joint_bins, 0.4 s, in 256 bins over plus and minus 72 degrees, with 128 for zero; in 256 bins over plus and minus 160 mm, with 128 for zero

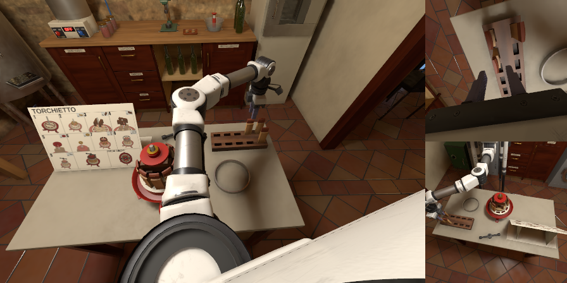R joints 7 94 95 63 84 88 35, 748 -403 172, -1 1 -100, -97 26 1, 37. Torso joints 688. Base. Camera 242 -25 694, 60 -21 -77, -33 -95 0

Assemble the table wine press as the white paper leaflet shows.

128 124 131 129 131 123 127 1 128 128 128 128
